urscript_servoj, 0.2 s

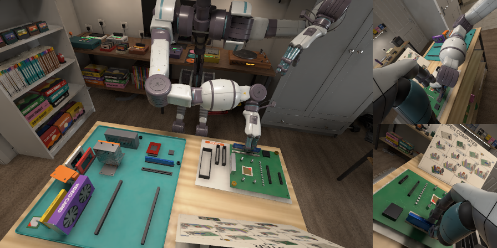R joints 89 -5 -93 99 25 -104 102, 548 317 61, 9 1 -100, 99 -7 9, 1, tips 22 48 153, 34 68 155, 10 70 154. L joints 121 119 -70 139 119 -74 -17, 331 429 386, 0 0 -100, -77 64 0, 119, tips 21 12 152, 34 -127 155, 9 -129 155. Torso joints 477. Base. Camera 1156 66 694, -74 -7 -67, -15 99 7
servoj([1.5509, -0.0873, -1.6282, 1.7342, 0.4321, -1.8096, 1.7863]) # right
rq_move(253) # right
set_thumb([0.022, 0.048, 0.153]) # right
set_index([0.034, 0.068, 0.155]) # right
set_middle([0.010, 0.070, 0.154]) # right
servoj([2.1094, 2.0694, -1.2290, 2.4219, 2.0729, -1.2926, -0.2938]) # left
rq_move(0) # left
set_thumb([0.021, 0.012, 0.152]) # left
set_index([0.034, -0.127, 0.155]) # left
set_middle([0.009, -0.129, 0.155]) # left
set_torso([0.477])
set_base([0.000, 0.000, 0.0000])

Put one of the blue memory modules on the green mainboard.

servoj([1.5478, -0.0866, -1.6315, 1.7306, 0.4292, -1.8047, 1.7869]) # right
rq_move(255) # right
set_thumb([0.025, 0.076, 0.141]) # right
set_index([0.030, 0.055, 0.149]) # right
set_middle([0.008, 0.057, 0.147]) # right
servoj([2.1084, 2.0688, -1.2306, 2.4214, 2.0716, -1.2914, -0.2943]) # left
set_thumb([0.022, 0.012, 0.153]) # left
set_index([0.034, -0.128, 0.155]) # left
